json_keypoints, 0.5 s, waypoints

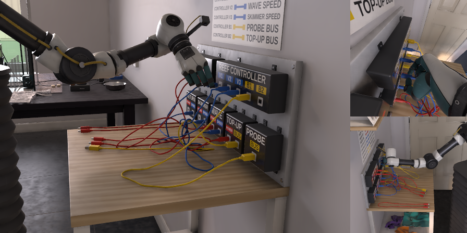R 559 -489 188, 38 -29 -88, -60 -80 0, 1, tips 16 35 106, 19 56 108, 7 45 63, -11 43 56, -22 42 50. Base. Camera -236 -1115 373, 69 67 -26, 70 -72 1
{"arm": {"points": [513.4, -453.7, 293.5, 565.7, -480.4, 188.3, 553.0, -497.1, 188.4], "thumb": [15.7, 34.6, 106.0], "index": [18.6, 56.2, 107.7], "middle": [6.8, 44.9, 62.9], "ring": [-10.5, 43.4, 55.5], "little": [-21.9, 41.8, 50.3]}, "base": [0.0, 0.0, 0.000]}

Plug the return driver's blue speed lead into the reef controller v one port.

{"arm": {"points": [518.4, -458.9, 294.3, 571.0, -484.6, 189.1, 559.4, -500.8, 189.1], "thumb": [21.1, 59.1, 89.5], "index": [24.2, 33.2, 90.2], "middle": [6.8, 44.9, 63.0], "ring": [-10.7, 43.6, 55.3], "little": [-21.9, 41.8, 51.3]}, "base": [0.0, 0.0, -0.001]}
